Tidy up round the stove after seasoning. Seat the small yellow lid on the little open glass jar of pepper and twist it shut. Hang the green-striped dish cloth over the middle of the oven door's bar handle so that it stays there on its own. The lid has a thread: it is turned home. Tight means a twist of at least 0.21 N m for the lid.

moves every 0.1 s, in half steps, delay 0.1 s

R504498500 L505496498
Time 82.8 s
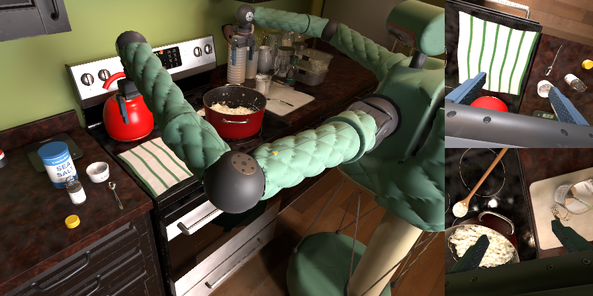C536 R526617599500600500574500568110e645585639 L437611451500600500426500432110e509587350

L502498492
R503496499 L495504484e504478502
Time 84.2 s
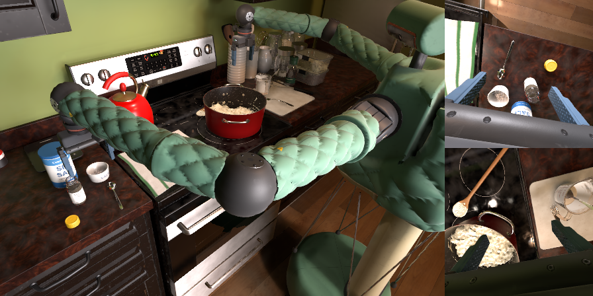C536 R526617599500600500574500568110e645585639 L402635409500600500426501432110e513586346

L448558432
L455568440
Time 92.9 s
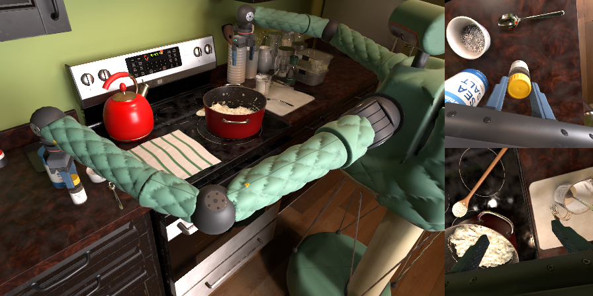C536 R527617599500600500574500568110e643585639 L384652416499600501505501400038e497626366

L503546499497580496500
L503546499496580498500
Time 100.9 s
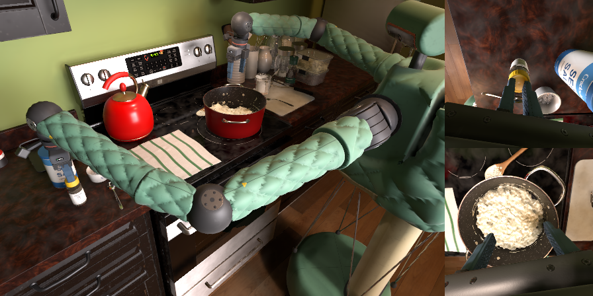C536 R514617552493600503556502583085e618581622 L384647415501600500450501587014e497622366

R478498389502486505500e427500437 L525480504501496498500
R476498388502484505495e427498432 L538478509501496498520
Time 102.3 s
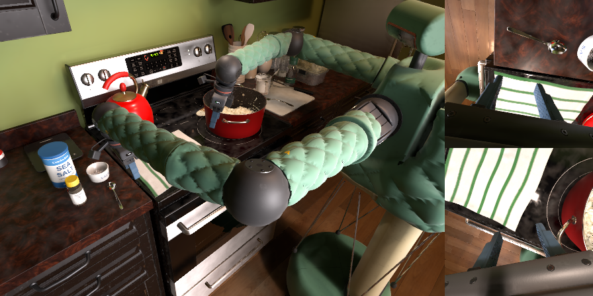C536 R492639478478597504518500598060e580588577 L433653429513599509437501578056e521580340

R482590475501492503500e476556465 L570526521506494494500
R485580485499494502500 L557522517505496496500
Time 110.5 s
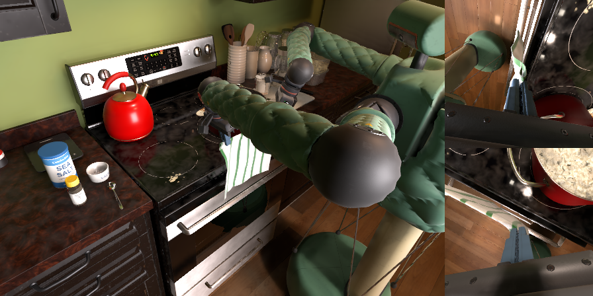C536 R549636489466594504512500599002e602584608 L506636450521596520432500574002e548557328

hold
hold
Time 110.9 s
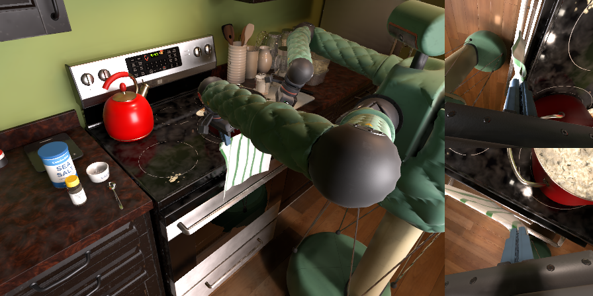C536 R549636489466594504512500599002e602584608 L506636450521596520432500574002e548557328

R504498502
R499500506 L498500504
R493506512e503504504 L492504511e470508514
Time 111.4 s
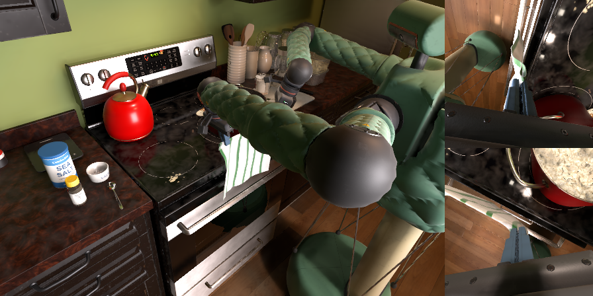C536 R547637491466594504512500599002e603584609 L504637452521596520432500574002e545558330

R484534521 L483534520
R491548513 L489546512500500500500
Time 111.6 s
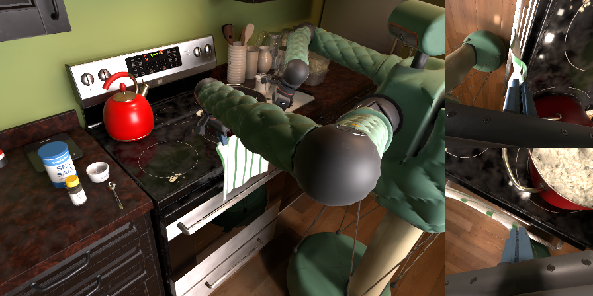C536 R545639494466594505513500599002e604587610 L502640455522596520432500574002e540561331

R501562503 L501560503
R508570498 L507568495
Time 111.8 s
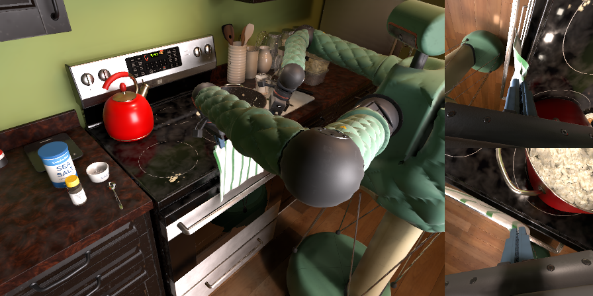C536 R544645495466594505513500599002e603591611 L501646456522595520432500574002e538563332

R514582491 L512578490
R516592486e484554492 L515590485
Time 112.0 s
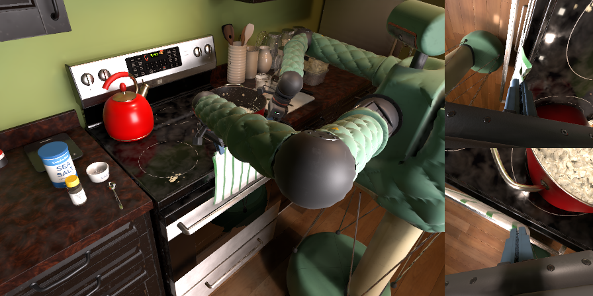C536 R544653494466594505513500599002e602596610 L501654455522595520432500574002e536564333

R518598483e481558485 L517596482
R521594482e482558486 L520590479
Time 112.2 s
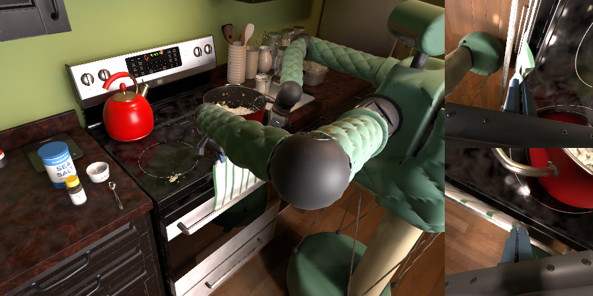C536 R546663493466594505513500599002e601601609 L503664454522595520432500574002e535565334

R531584471e479556480 L530580468e487512507
R540572462e475550471 L541570456e504488502
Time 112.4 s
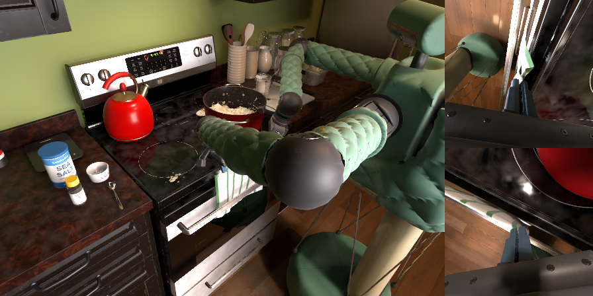C536 R548674491466594505513500599002e599607607 L505674451522595520433500574002e534565334

R549560451e470546464 L552556444
R554556445e466546457 L561552437
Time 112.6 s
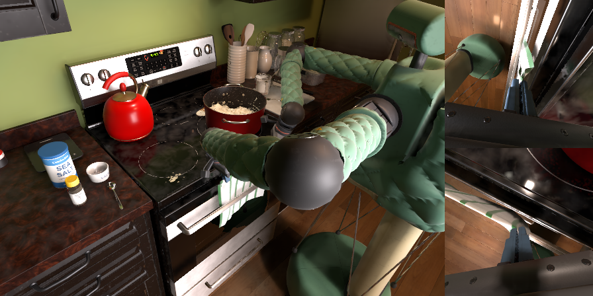C536 R551680486466594505513500599002e596611604 L509681446522595520432500574002e536561334

R560556439e463546451 L561552435
R558558442 L555556439
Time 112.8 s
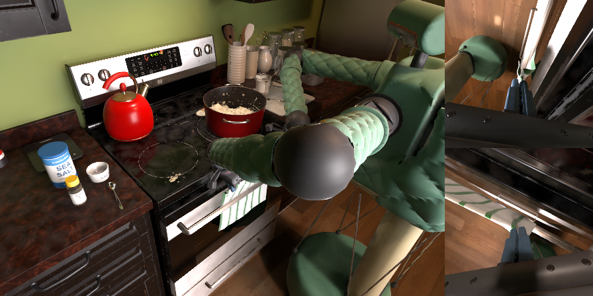C536 R557686480466594505513500599002e592615599 L516687440522596520432500574002e540558334

R550566447 L549564447
R543576457 L539574457
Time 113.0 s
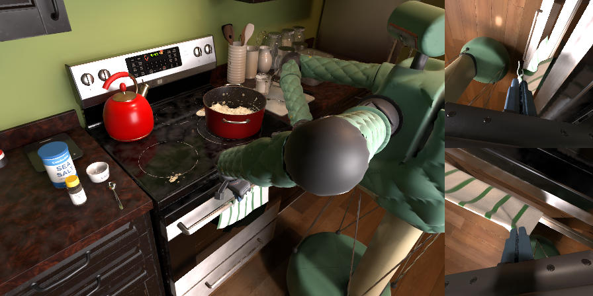C536 R563693474466594505513500599002e589621594 L521693434522595520432500574002e540556334

R530584473e487558468 L526582473
R516586486e494552477 L516584483
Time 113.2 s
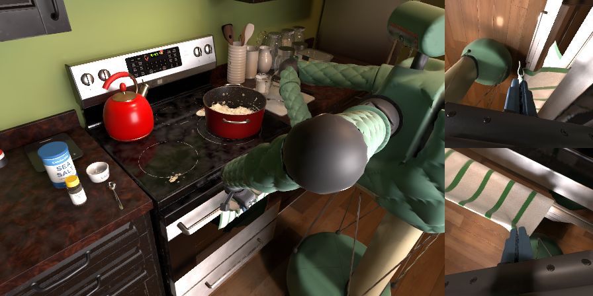C536 R566702470466594505513500599002e587627590 L525702430522595520432500574002e536559335

R504580500e503546490 L504578497
R497574510e507540499 L496570507
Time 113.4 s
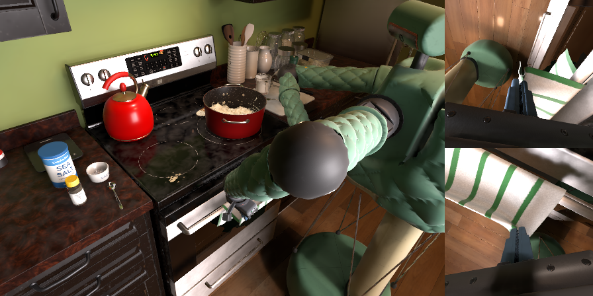C536 R567711469466594505513500599002e587632589 L526711428522595520432500574002e531565337

R496552512e508528502 L493550510
R497534510e505518503 L496530507
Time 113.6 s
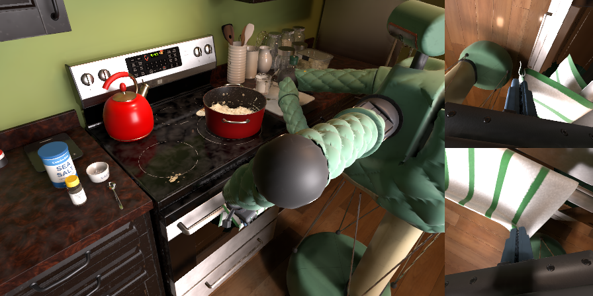C536 R566718470466594505513500599002e588635589 L525718429522595520432500574002e527571337

R500514504 L498512504
hold
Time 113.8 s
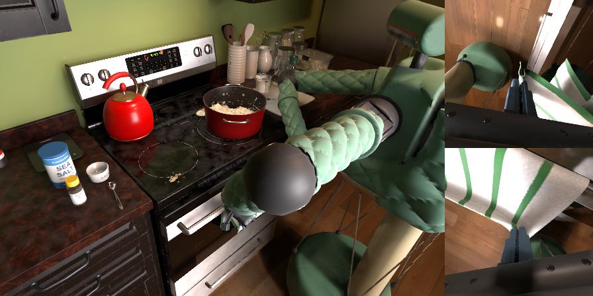C536 R566721471466594505513500599002e589636589 L524721430522595520432500574002e526573338

hold
hold
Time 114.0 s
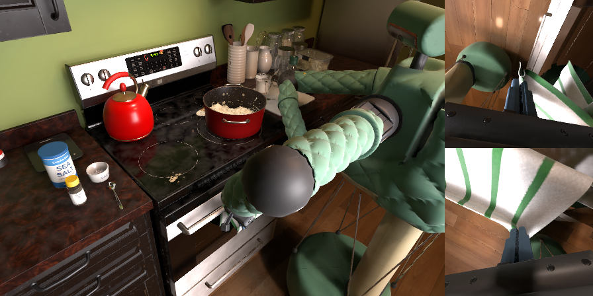C536 R566721471466594505513500599002e589636589 L524722430522596520432500574002e526573338

hold
hold
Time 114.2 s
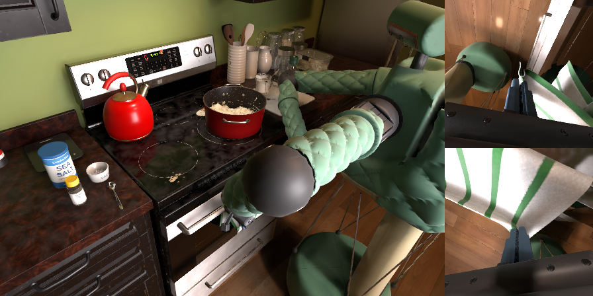C536 R566721471466594505513500599002e589636589 L524722430522596520432500574002e526573338

hold
hold
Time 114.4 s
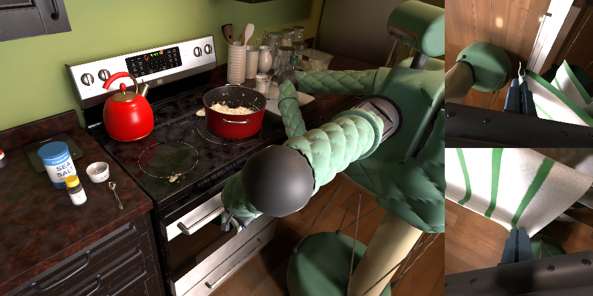C536 R566721471466594505513500599002e589636589 L524722430522596520432500574002e526573338

hold
hold
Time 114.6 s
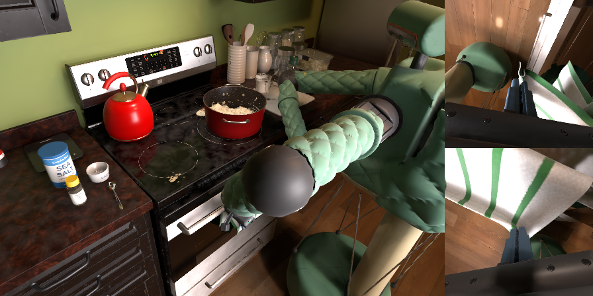C536 R566721471466594505513500599002e589636589 L524722430522596520432500574002e526573338

hold
hold
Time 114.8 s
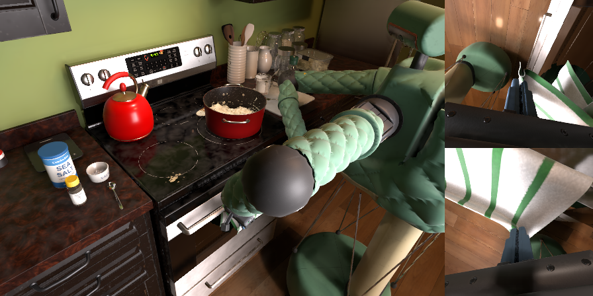C536 R566721471466594505513500599002e589636589 L524722430522596520432500574002e526573338

hold
R502496501500500500540 L503494499500500500540
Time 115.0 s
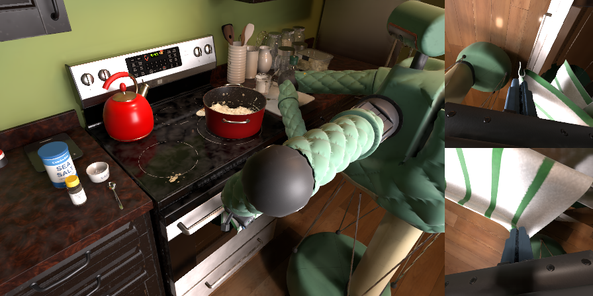C536 R566721471466594505513500599002e589636589 L524722430522596520432500574002e526573338

R502494501500500500540 L503492499500500500540
R502494501500500500540 L502492501500500500540
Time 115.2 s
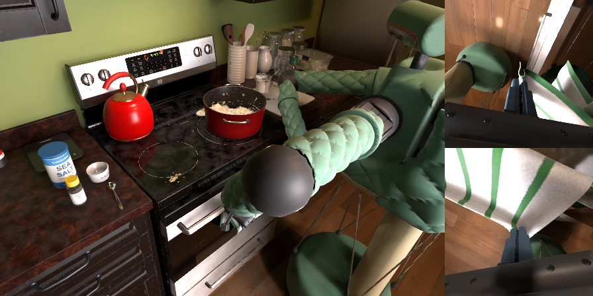C536 R566721471466594505513500599014e589636589 L524721430522595520432500574003e526573338

R504492502500500500526 L502492501500500500539
R506486501 L500486496
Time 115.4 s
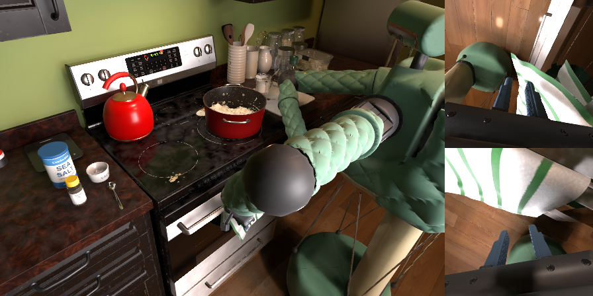C536 R566721471466594505513500599051e589636589 L524721430522595520432500574045e526573338

R512476504500500500504 L499476488499500502503
R525458509 L493456478
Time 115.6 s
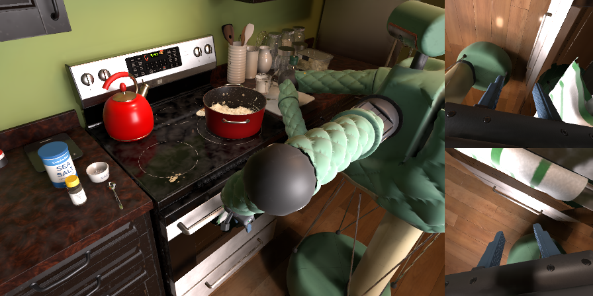C536 R566719471466594505513500599055e589635590 L524720429522595520432500574055e528570337

R535440516500500500503e507466522 L485438469502498501503
R545422526e511450531 L471422460
